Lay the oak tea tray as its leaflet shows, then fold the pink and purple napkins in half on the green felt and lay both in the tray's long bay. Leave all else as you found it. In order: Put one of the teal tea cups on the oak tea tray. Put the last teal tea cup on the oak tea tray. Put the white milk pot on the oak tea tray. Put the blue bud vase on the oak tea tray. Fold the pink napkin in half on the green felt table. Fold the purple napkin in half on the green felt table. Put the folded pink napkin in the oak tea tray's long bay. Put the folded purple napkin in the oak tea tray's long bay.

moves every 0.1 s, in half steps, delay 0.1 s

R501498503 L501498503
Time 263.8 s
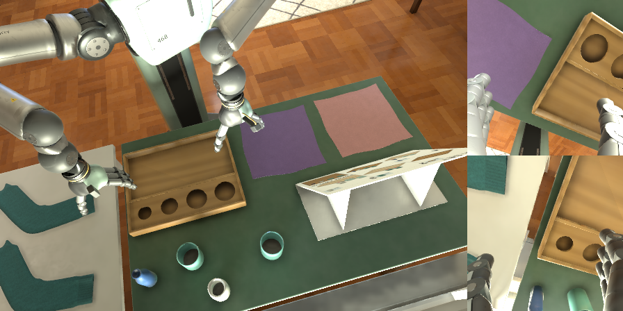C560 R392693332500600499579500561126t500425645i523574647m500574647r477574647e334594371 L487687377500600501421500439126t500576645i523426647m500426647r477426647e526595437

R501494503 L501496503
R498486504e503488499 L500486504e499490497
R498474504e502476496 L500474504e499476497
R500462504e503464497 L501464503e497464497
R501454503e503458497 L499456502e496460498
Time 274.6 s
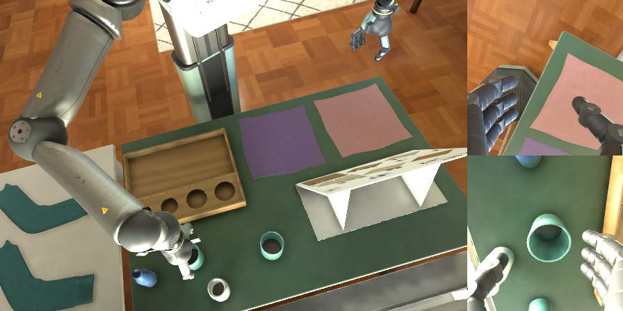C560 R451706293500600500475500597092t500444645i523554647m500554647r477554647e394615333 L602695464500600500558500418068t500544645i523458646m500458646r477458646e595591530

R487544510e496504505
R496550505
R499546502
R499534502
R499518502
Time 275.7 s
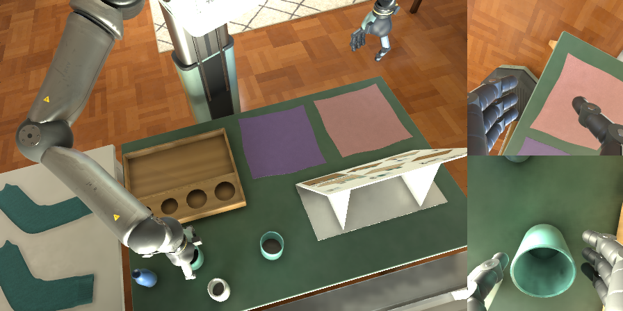C560 R449720295500600500475500597091t500445645i523554647m500554647r477554647e395618334 L602695464500600500558500418068t500544645i523458646m500458646r477458646e595591530

Ri500495500m500495500r500495500
Ri500495500m500495500r500495500
Ri500495500m500495500r500495500
Rt500502500i500495500m500495500r500495500
Rt500503500i500495500m500495500r500495500
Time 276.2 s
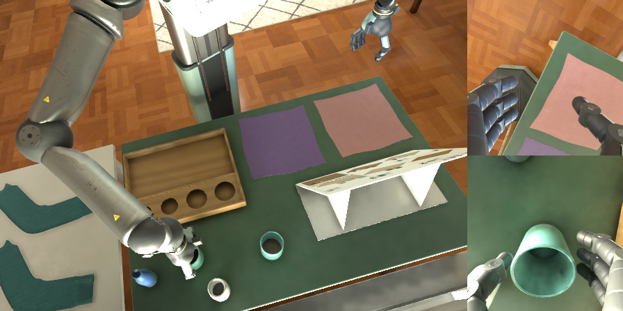C560 R449720295500600500475500597079t500450645i523546647m500546647r477546647e395618334 L602695464500600500558500418068t500544645i523458646m500458646r477458646e595591530

Rt500504500i500495500m500495500r500495500
Rt500504500i500495500m500495500r500495500
Rt500504500i500495500m500495500r500495500
Rt500504500i500495500m500495500r500495500
Rt500505500i500495500m500495500r500495500
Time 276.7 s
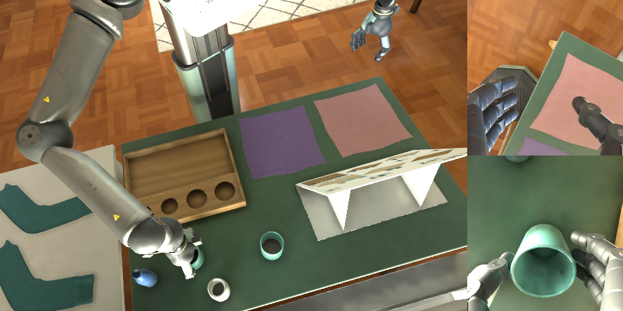C560 R449720295500600500475500597067t500454645i523539647m500539647r477539647e395618334 L602695464500600500558500418068t500544645i523458646m500458646r477458646e595591530

Rt500505500i500495500m500495500r500495500
Rt500501500i500495500m500500499r500495500
Ri500495500r500495500
Rt500499500i500495500r500495500
Ri500495500r500495500
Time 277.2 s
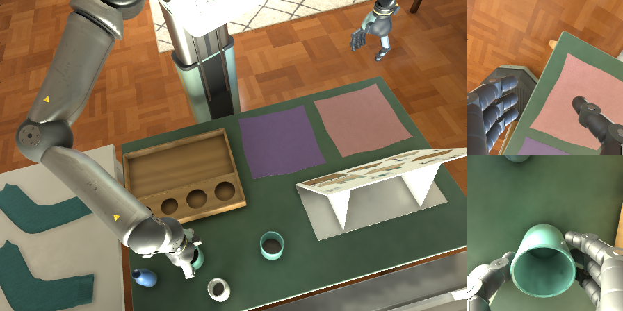C560 R449720295500600500475500597063t500457645i523532647m500538646r477532647e395618334 L602695464500600500558500418068t500544645i523458646m500458646r477458646e595591530

Ri500495500m500500501r500499500
Ri500495500
Ri500499500r500499500
Rt500507500i500497499m500497500r500496499
Rt500514498i500494498m500493499r500493498
Rt500518498i500492498m500491499r500491498
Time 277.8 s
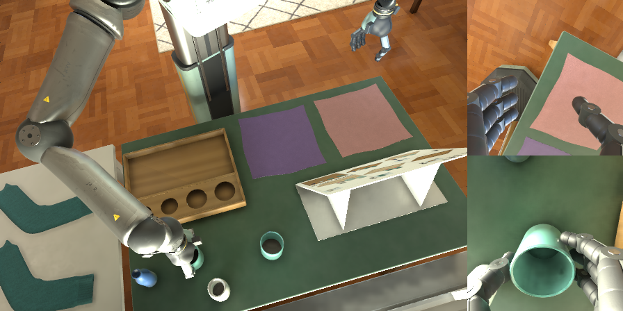C560 R449720295500600500475500597062t500457645i523527647m500537647r477530647e395618334 L602695464500600500558500418068t500544645i523458646m500458646r477458646e595591530

R499494502i500492498r500491498
R499478502t500518497i500490498m500491499r500489498
R498460506
R498444519
R499434537e473464502
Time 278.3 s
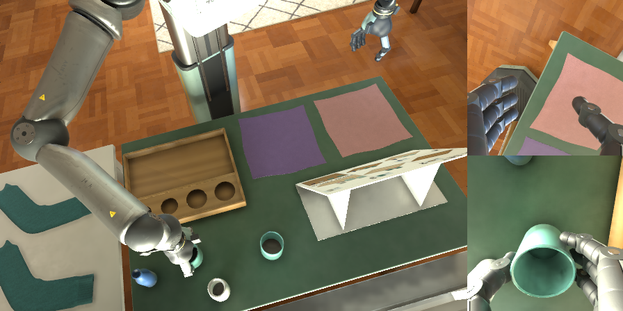C560 R449714296500600500475500597060t500459645i523527647m500536647r477529647e394616334 L602695464500600500558500418068t500544645i523458646m500458646r477458646e595591530

R499442563e467462505
R500458587e465470511
R500476600
R500490602
R500498602
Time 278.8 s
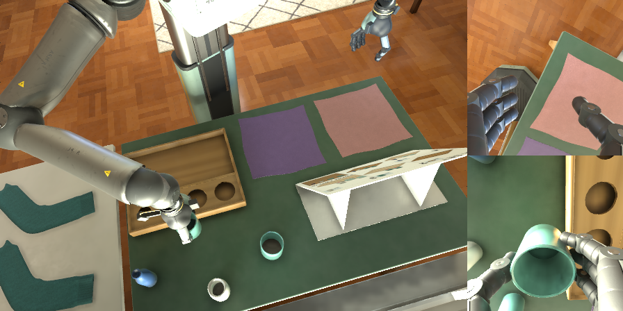C560 R449703316500600499475501597060t500459645i523526647m500536647r477529647e385608336 L602695464500600500558500418068t500544645i523458646m500458646r477458646e595591530

R499500598
R500506591
R501512579
R500522550
R499528522
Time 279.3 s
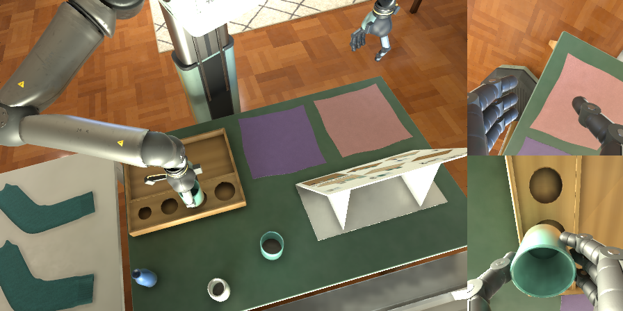C560 R450705340500600500475500597060t500459645i523527647m500536647r477529647e381609339 L602695464500600500558500418068t500544645i523458646m500458646r477458646e595591530

R499520508
hold
hold
hold
R500504500
R501512498
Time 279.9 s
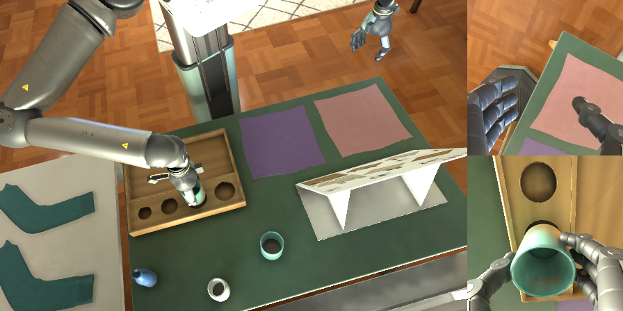C560 R450709341500600500475500597060t500459645i523527647m500536647r477529647e382611339 L602695464500600500558500418068t500544645i523458646m500458646r477458646e595591530

R498518499
R498520499
R499522502
R499522502
R497520501
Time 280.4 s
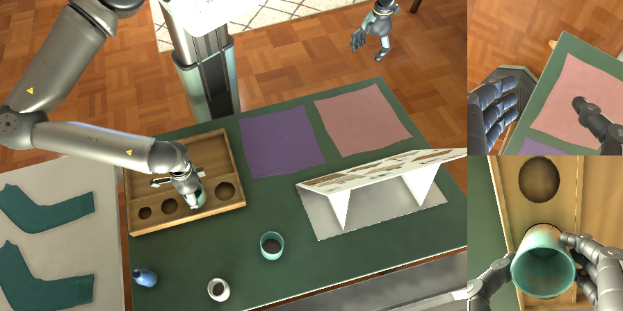C560 R450715341500600500475500597060t500459645i523527647m500536647r477529647e383614340 L602695464500600500558500418068t500544645i523458646m500458646r477458646e595591530

R497518501
R499512502
R499506502
R499504502
hold
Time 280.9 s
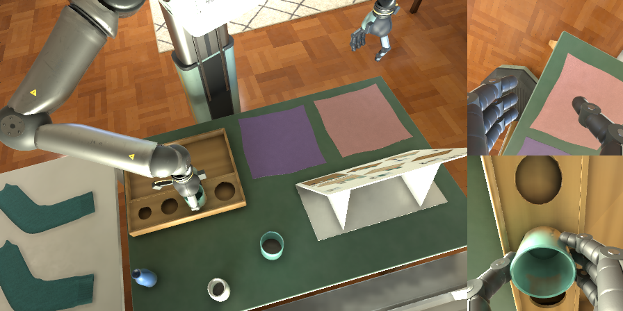C560 R450718341500600500475500597060t500459645i523527647m500536647r477529647e383616340 L602695464500600500558500418068t500544645i523458646m500458646r477458646e595591530

hold
Rt500509499i500495499m500495499r500495499
R499502502t500500501i500499500m500499500r500499500
R499500502t500499500i500501500m500501500r500501500
R499496502
R499484502t500500499i500501500m500501500r500501500
R500468500t500499500i500502500m500502500r500502500
R504450495t500496500i500506500m500505500r500506500
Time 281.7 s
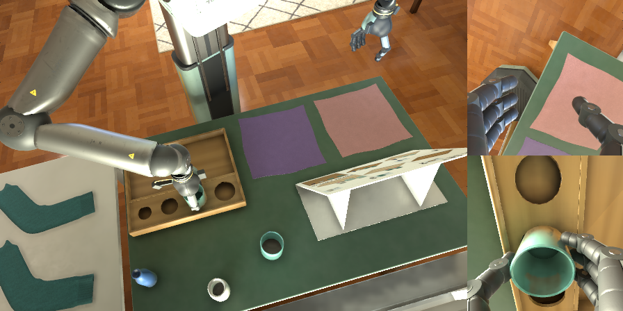C560 R450717341500600500475500597064t500456645i523528647m500537647r477530647e383615340 L602695464500600500558500418068t500544645i523458646m500458646r477458646e595591530

R516436489t500492500i500512500m500508500r500514500e509478484
R540438474t500490500i500517500m500510500r500517500e536480468
R562450457t500489500i500518500m500511500r500516500e558484455
R576468446t500490500i500515500m500510500r500512500e578488451
R581486443t500494500m500506500e587482450
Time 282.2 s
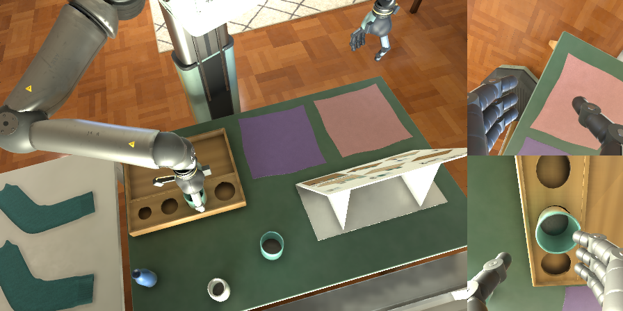C560 R459702335500600500475500597084t500447645i523545647m500548647r477547647e389610334 L602695464500600500558500418068t500544645i523458646m500458646r477458646e595591530

R584494442t500498500e592474453
R584498442t500501500e596470459
R581498443e597468466
R582498442t500502500e597466472
R583498440498500499500t500501500e597478481
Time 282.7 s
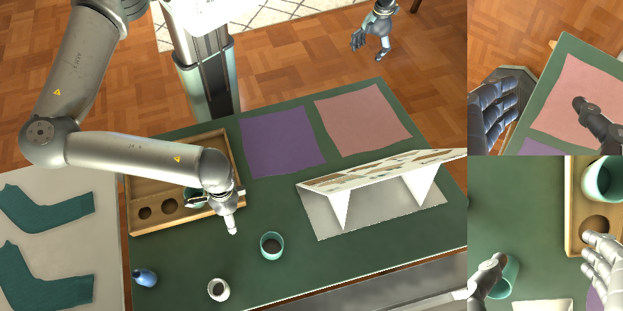C560 R481701320500600501474499597093t500443645i523554647m500554647r477554647e414603322 L602695464500600500558500418068t500544645i523458646m500458646r477458646e595591530

R584498442
R579500447
R572506450
R553520462
R531530479
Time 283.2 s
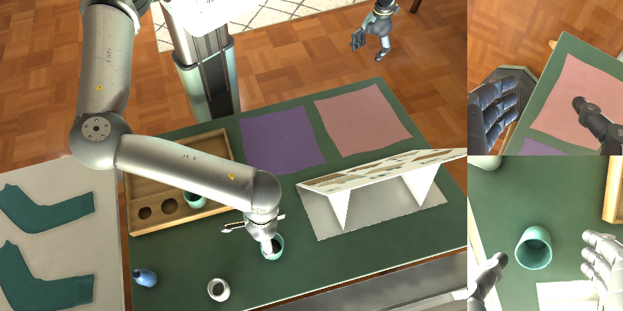C560 R504701304500600501474499597092t500444645i523554647m500554647r477554647e439601320 L602695464500600500558500418068t500544645i523458646m500458646r477458646e595591530

R510522491
R501506498
hold
hold
hold
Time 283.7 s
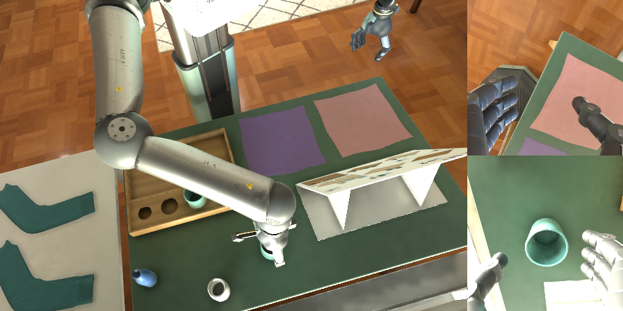C560 R509706301500600500474500597092t500444645i523554647m500554647r477554647e445603321 L602695464500600500558500418068t500544645i523458646m500458646r477458646e595591530

hold
hold
R496498498
hold
R496498500
hold
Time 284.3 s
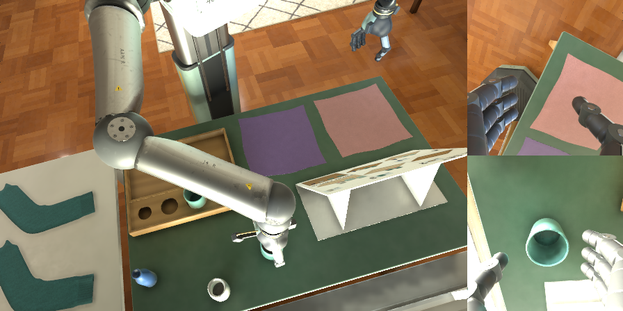C560 R508706301500600500474500597092t500444645i523554647m500554647r477554647e445603321 L602695464500600500558500418068t500544645i523458646m500458646r477458646e595591530

hold
R500518504t500504500i500498500m500497500r500498500
R501538507t500505500i500496500m500496500r500496500
R501548507
R500548504t500501500i500501500m500500499r500500499
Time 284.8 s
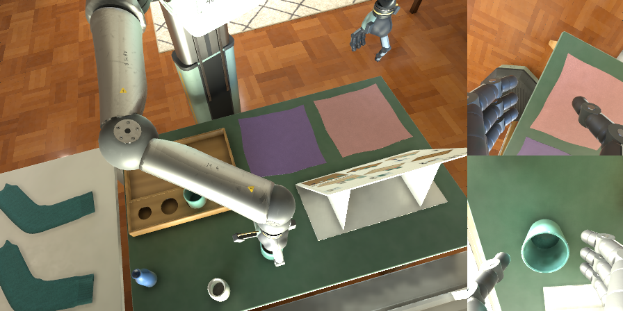C560 R509711302500600500474500597087t500447645i523551647m500551647r477552647e446606322 L602695464500600500558500418068t500544645i523458646m500458646r477458646e595591530

R498542504t500506500i500498500m500497500r500498500
R497530501t500501500i500499500m500499500r500499500
R497516501t500502500m500497500r500497500
Rt500508500i500495500m500495500r500494500
Rt500499500i500500499m500499500r500499500
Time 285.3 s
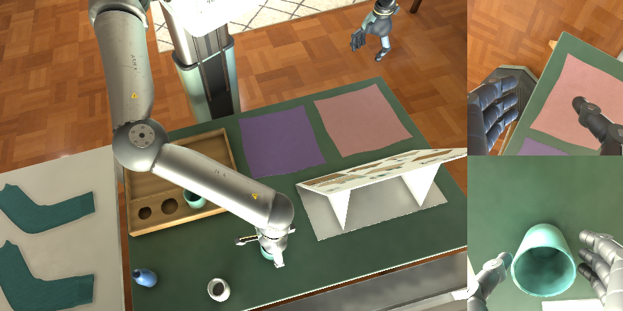C560 R509720302500600500474500597081t500450645i523550647m500549647r477549647e449611324 L602695464500600500558500418068t500544645i523458646m500458646r477458646e595591530

Rm500502500r500501500
Rt500498500i500499500m500498500r500498500
Rt500503500i500495500m500495500r500495500
Rt500505500
Ri500495500m500495500r500495500
Rt500503500i500495500m500495500r500495500
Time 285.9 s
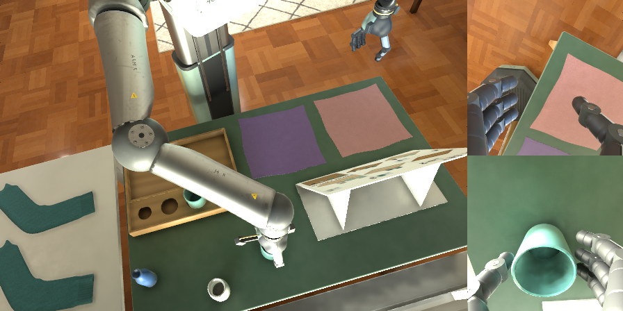C560 R509720302500600500474500597074t500453645i523545646m500544647r477544647e449611324 L602695464500600500558500418068t500544645i523458646m500458646r477458646e595591530

Rt500502500i500495500m500495500r500495500
Rt500502500i500495500m500495500r500495500
Rt500504500i500495500m500495500r500495500
Rt500505500i500495500m500495500r500495500
Ri500495500m500501500r500495500
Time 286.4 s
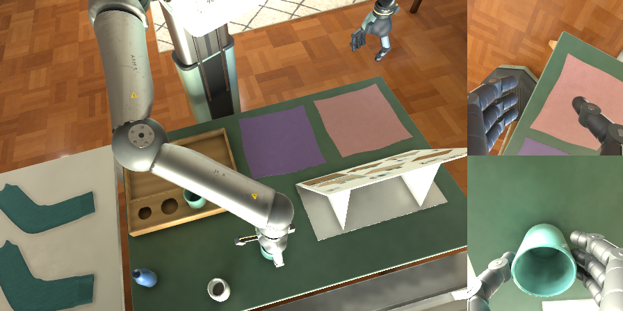C560 R509720302500600500474500597064t500456645i523539646m500538647r477537647e449611324 L602695464500600500558500418068t500544645i523458646m500458646r477458646e595591530

Rt500499500i500495500m500501500r500495500
Rt500499500i500495500r500495500
Ri500495500r500495500
Ri500495500r500495500
Ri500495500r500499500
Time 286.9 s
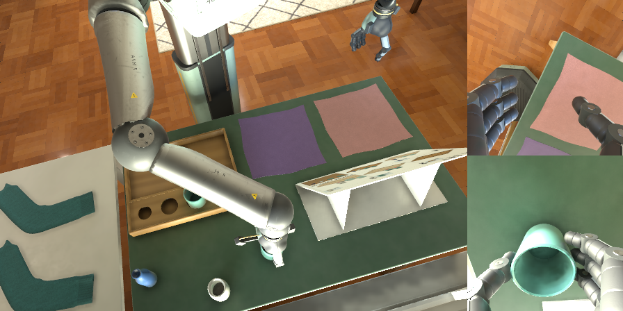C560 R509720302500600500474500597064t500457645i523532647m500538647r477531647e449611324 L602695464500600500558500418068t500544645i523458646m500458646r477458646e595591530

Ri500495500
Ri500495500
Rt500504500i500499500m500498500r500497500
Rt500511499i500496499m500495500r500494499
Rt500517497i500493498m500491499r500491498
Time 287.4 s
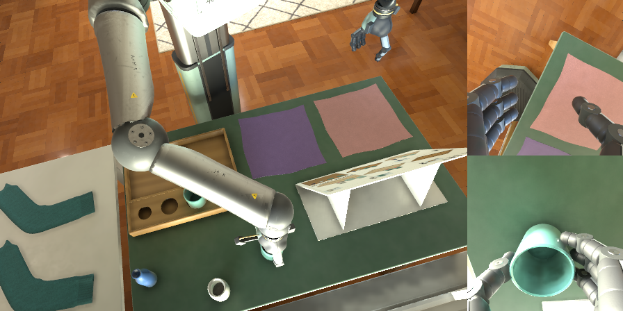C560 R509720302500600500474500597064t500456645i523527647m500538647r477530647e449611324 L602695464500600500558500418068t500544645i523458646m500458646r477458646e595591530

R498496499t500517497i500492498r500491498
R497480501t500518497i500490498m500491499r500489498
R496460505m500490498
R487442516
R474434530r500489497
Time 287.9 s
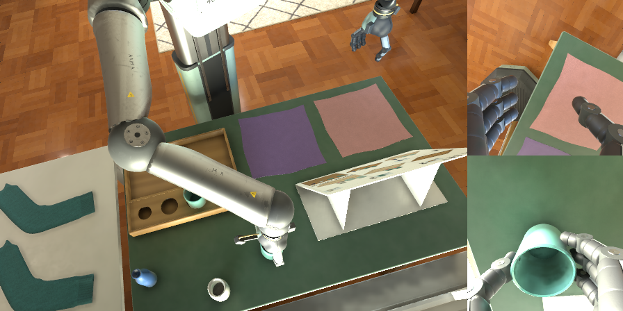C560 R509716302500600500474500597059t500459645i523527647m500536647r477529647e447609323 L602695464500600500558500418068t500544645i523458646m500458646r477458646e595591530

R458442547e440468487
R444460565e434476491
R437478575
R436492579
R436498579
